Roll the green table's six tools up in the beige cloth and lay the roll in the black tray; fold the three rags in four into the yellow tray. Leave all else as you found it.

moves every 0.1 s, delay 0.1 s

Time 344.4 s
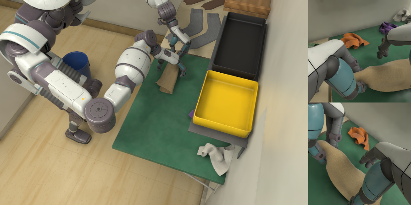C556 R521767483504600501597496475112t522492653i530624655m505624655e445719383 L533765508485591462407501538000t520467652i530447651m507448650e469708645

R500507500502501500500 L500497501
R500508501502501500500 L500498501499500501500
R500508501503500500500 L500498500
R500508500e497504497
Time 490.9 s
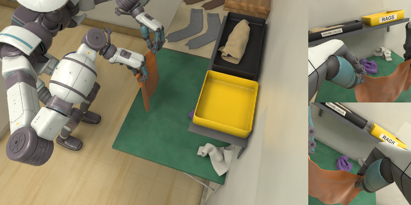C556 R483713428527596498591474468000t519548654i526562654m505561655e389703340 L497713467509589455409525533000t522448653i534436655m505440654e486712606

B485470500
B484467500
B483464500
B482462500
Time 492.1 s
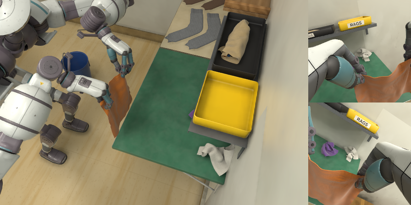C556 R448713392527596498591474468000t519548654i526562654m505561655e354703304 L462713431509589456409525533000t522448653i534436655m505440654e451712571

L500500501 B486472500
B488475500
B490479500
B492483500
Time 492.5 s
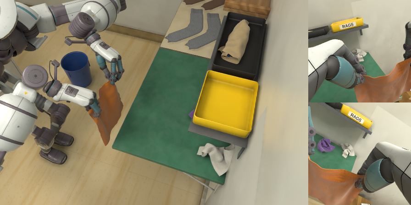C556 R439713383527596498591473468000t519548654i526562654m505561655e345703296 L453713423509589456409525533000t522448653i534436655m505440654e443712562

B495488500
B497493500
hold
hold
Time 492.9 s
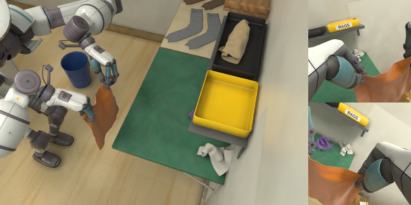C556 R436713380527596498591473468000t519548654i526562654m505561655e343703293 L450713419509589456409525533000t522448653i534436655m505440654e440712559

hold
hold
hold
hold
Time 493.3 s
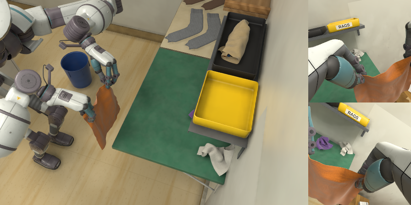C556 R436713380527596498591474468000t519548654i526562654m505561655e343703293 L450713419509589456409525533000t522448653i534436655m505440654e440712560

hold
hold
hold
hold
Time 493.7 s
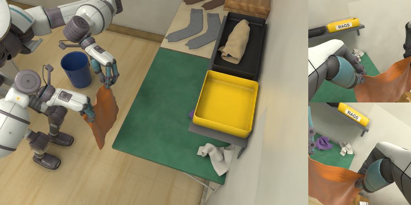C556 R436713380527596498591474468000t519548654i526562654m505561655e343703293 L450713419509589456409525533000t522448653i534436655m505440654e440712560

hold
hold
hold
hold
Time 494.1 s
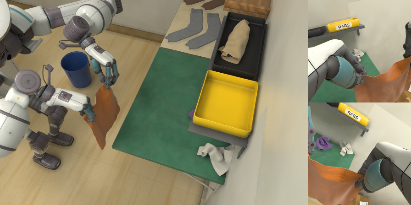C556 R436713380527596498591474468000t519548654i526562654m505561655e343703293 L450713419509589456409525533000t522448653i534436655m505440654e440712560

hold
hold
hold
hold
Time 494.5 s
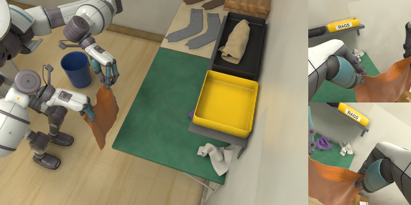C556 R436713380527596498591474468000t519548654i526562654m505561655e343703293 L450713419509589456409525533000t522448653i534436655m505440654e440712560

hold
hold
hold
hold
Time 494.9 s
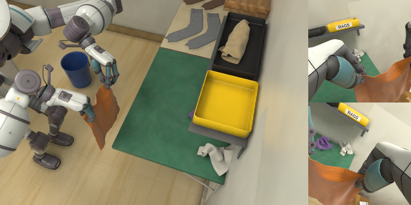C556 R436713380527596498591474468000t519548654i526562654m505561655e343703293 L450713419509589456409525533000t522448653i534436655m505440654e440712560

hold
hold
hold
R500503500 L500502500
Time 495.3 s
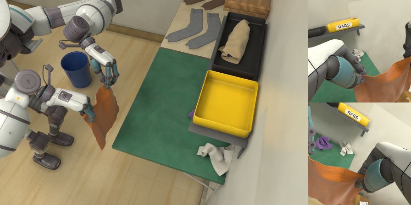C556 R436713380527596498591474468000t519548654i526562654m505561655e343703293 L450713419509589456409525533000t522448653i534436655m505440654e440712560

R500506500 L500505501
R500511500500500501500 L501510501501500501500
R501515500501500502500 L501513501
R501519500501500502500 L501517501502499501500
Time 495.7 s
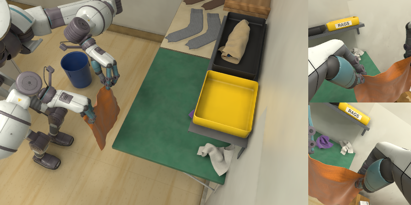C556 R436717380526597498591475468000t519548654i526562654m505561655e342705293 L450717420508590456409524533000t522448653i534436655m505440654e440714560

R501522499501500502500 L501520502502499501500
R500524499501500502500 L502521502502499502500
R501525500501500502500e497508500 L502521502502500502500
R501525500501500503500 L502522502503500502500
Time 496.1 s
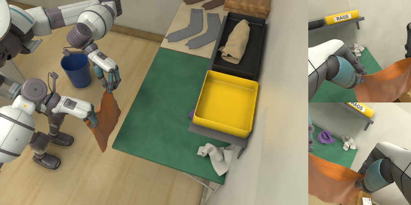C556 R436727380523597500592478467000t519548654i526562654m505561655e341710292 L451725420506591459408521533000t521448653i534436655m505440654e439718561

R501524500 L502522502t503474489e497505502
R501522499501500503500 L502520501502499502500
R501518499501500503500 L502517501502499502500
R503515498501500503500 L504515500502500502500
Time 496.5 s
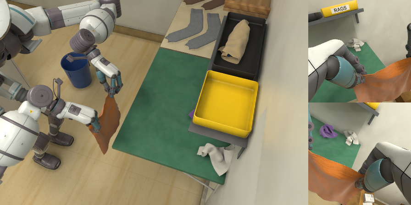C556 R436736380519598501593482467000t519548654i526562654m505561655e340713292 L451734421504592462407518533000t521448653i534436655m505440654e438720562

R506513498501500502500 L507514499502500502500
R510511497501500503500 L511513497501500502500
R514511495501500503500 L515512495501500503500
R518511494501500503500 L520511494501500503500
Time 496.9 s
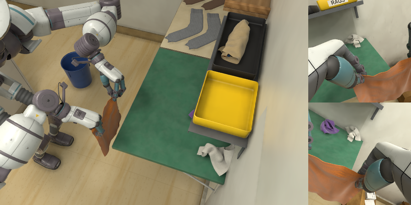C556 R440741378515599502593487467000t519548654i526562654m505561655e341716293 L455739420501593464407514533000t521448653i534436655m505440654e438723561

R520510493501500503500 L523511493501500503500e503502494
R521509493501500503500e509501503 L525511492501500503500e504501493
R522509492501500503500e509500503 L526510491501500503500e504502491
R523509492501500503500e509501504 L526510492501500503500
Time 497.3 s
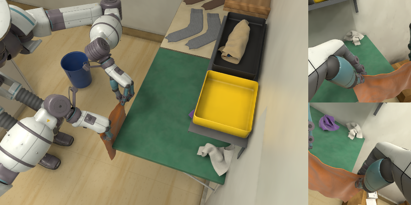C556 R448745375510599504594492467000t519548654i526562654m505561655e345717294 L465744417496594466406509533000t521447653i534436655m505440654e440724558

R522509492501501503500 L525510492500500503500
R521509493501501502500 L524510492500500503500
R520508493501500502500 L522509493501500503500
R518508493501500502500 L520508493501500502500
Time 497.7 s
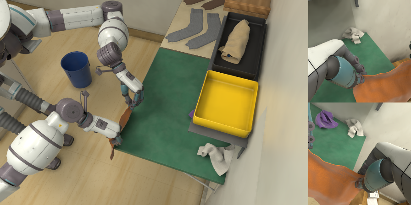C556 R457749372506600505594496466000t519548654i526562654m505561655e349718296 L475748414492594467406504534000t521447653i534436655m505440654e441726553

R517508493501500503500 L518508493501499502500
R518509494501500503500 L519508493501499502500
R520509494501500502500 L520508493501500503500e505499489
R520510493501500502500e510500505 L520509493501500503500
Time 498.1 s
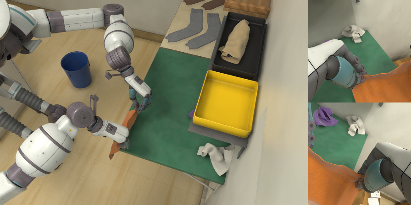C556 R465753370502600507594501467000t519548654i526562654m505561655e353720299 L483752411488594468406499533000t521447653i534436655m505440654e443727549

R519509492501500503500 L520509494501500502500
R519508493501500503500 L518509493501500502500
R519507494501500502500 L518508494500500503500
R517507494501500502500 L517507495
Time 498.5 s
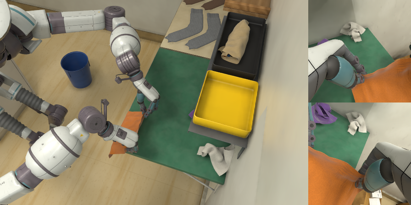C556 R473756367497600508594505467000t519548654i526562654m505561655e358720301 L490756408484594469406495534000t521447653i534436655m505440654e445728544

R515507495 L516506495501499502500
R513506496500500501500 L512505495
R511505496500500501500 L510504496501500501500
R507503497500500501500 L507504497
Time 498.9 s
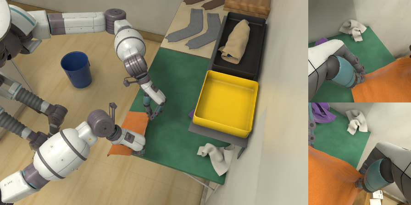C556 R478759365495599509594508467000t519548654i526562654m505561655e361722303 L496758406482594470406492533000t521447653i534436655m505440654e446728540

R504502499 L505502498500500501500
R502501499
hold
hold
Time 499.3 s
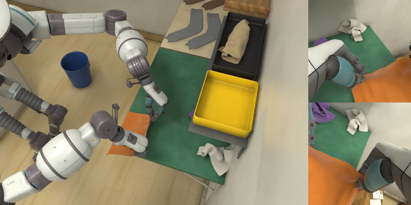C556 R479760364495599509594508467000t519548654i526562654m505561655e362722304 L497758406481594470406491533000t521447653i534436655m505440654e446729539

R500499500
hold
hold
hold
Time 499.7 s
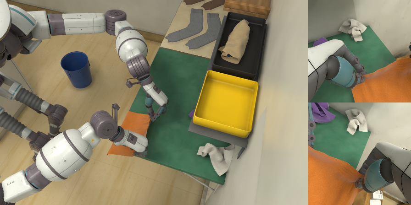C556 R479759364495599509594508467000t519548654i526562654m505561655e362722304 L497758406481594470406491533000t521447653i534436655m505440654e446729539

hold
hold
R500500500500500501500
hold
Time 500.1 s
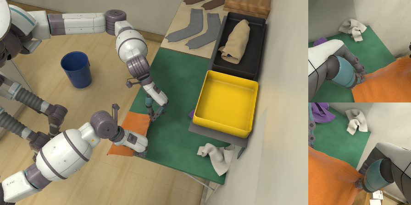C556 R479759364494599509594508467000t519548654i526562654m505561655e362722304 L497758406481594470406491533000t521447653i534436655m505440654e446729539

hold
hold
hold
hold
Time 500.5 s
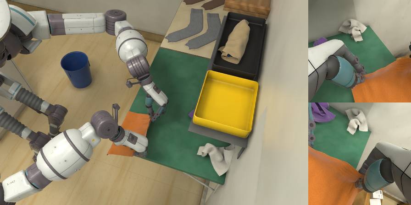C556 R479759364494599509594509467000t519548654i526562654m505561655e362722304 L497758406481594470406491533000t521447653i534436655m505440654e446729539

hold
hold
hold
hold
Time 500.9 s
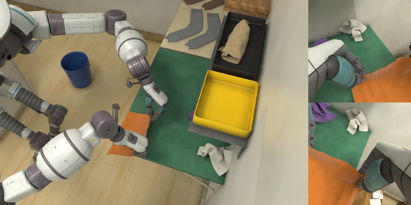C556 R479759364494599509594509467000t519548654i526562654m505561655e362722304 L497758406481594470406491533000t521447653i534436655m505440654e446729539

hold
hold
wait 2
R502501499 L503501499
R505501498 L505501498
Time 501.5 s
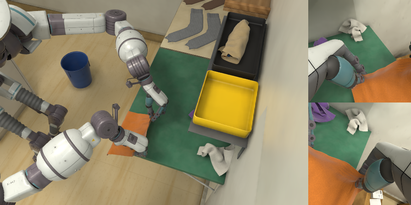C556 R480759364494599509594509467000t519548654i526562654m505561655e363722304 L497758406481594470406491533000t521447653i534436655m505440654e447729539

R507502498 L507502498e501497498
R508502498 L508502498
R509502497 L509502497
R510502497 L509502496
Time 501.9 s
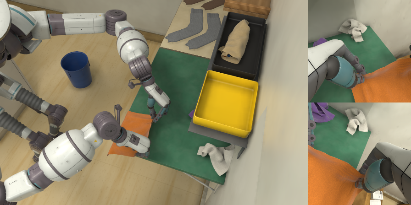C556 R482760363494599509594509467000t519548654i526562654m505561655e364722305 L500759405481594470406491533000t521447653i534436655m505440654e447728537

R510502497e505498503 L510502496
R510503496e504496502 L510502496
R510502496e505499503 L511502497
R510503496e505502504 L510502497
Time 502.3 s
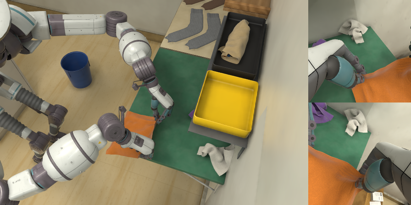C556 R486761362494599509594509467000t519548654i526562654m505561655e366721307 L504760403480594471406491533000t521447653i534436655m505440654e448728534

R510502497e505501504 L510503497
R510502497 L510502496
R509503497 L509503496
R508503497 L508502497
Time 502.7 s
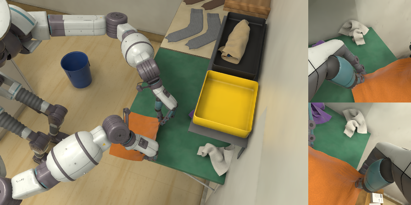C556 R491762361494599509594509467000t519548654i526562654m505561655e369722308 L508761402480594470406491533000t521447653i534436655m505440654e448728531

R507502497 L507502498
R506501498 L506501499
L503500499
hold
